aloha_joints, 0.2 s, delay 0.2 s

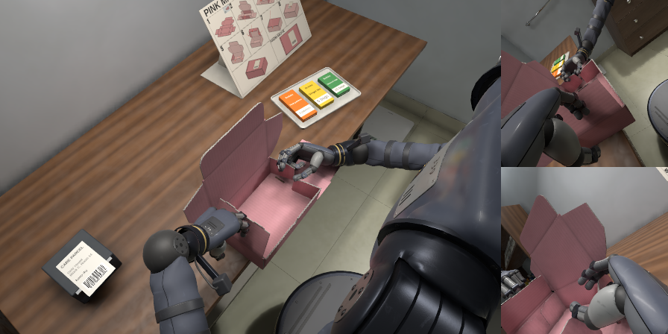R joints -12 21 -13 79 140 -55 -55, 389 -108 856, 2 100 -6, 96 0 27, 29, tips 20 28 124, 24 73 125, 7 73 125, -10 41 64, -21 39 58. L joints 7 40 -21 115 78 -78 -57, 370 152 907, 0 -12 -99, 0 99 -12, 50, tips 15 -14 124, 23 -79 125, 7 -80 126, -10 -40 66, -21 -39 60. Torso joints 789. Base. Camera 136 355 1648, 36 -43 -83, -78 -63 -2
[0.122, 0.704, -0.374, 2.010, 1.360, -1.353, -1.001, 0.53, 0.015, -0.014, 0.124, 0.023, -0.079, 0.125, 0.007, -0.080, 0.126, -0.010, -0.040, 0.066, -0.021, -0.039, 0.060, -0.212, 0.364, -0.227, 1.378, 2.452, -0.954, -0.957, 0.30, 0.020, 0.028, 0.124, 0.024, 0.073, 0.125, 0.007, 0.073, 0.125, -0.010, 0.041, 0.064, -0.021, 0.039, 0.058, 0.789, 0.000, 0.000, 0.000]

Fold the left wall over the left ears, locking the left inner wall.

[0.134, 0.640, -0.452, 1.998, 1.253, -1.326, -0.957, 0.54, 0.015, -0.014, 0.124, 0.023, -0.079, 0.125, 0.006, -0.082, 0.126, -0.010, -0.040, 0.066, -0.021, -0.039, 0.060, -0.211, 0.363, -0.229, 1.367, 2.449, -0.953, -0.955, 0.37, 0.015, 0.021, 0.124, 0.024, 0.072, 0.125, 0.006, 0.073, 0.125, -0.010, 0.041, 0.064, -0.021, 0.039, 0.058, 0.788, 0.000, 0.000, 0.000]
